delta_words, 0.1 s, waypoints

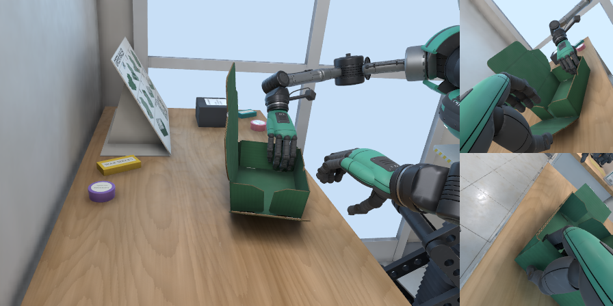R 182 426 927, 2 100 -7, 15 -7 -99, 13, tips 19 45 121, 21 76 127, 3 72 126, -14 67 124, -28 61 110. L 225 309 563, -24 84 49, 36 54 -76, 48, tips 15 -16 124, 21 -78 125, 4 -78 125, -12 -78 122, -27 -81 109. Base. Camera 454, 3 41 91, 100 -8 0

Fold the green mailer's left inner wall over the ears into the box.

R right 1 down 2 away 2 cw 1 close 13t498518490i501491499m501498500r500498500l501496499 L right 12 down 21 near 31 tipaway 4 tipleft 2 open 1t500500500i500500500m500500500r500500500l500500500 B500500500
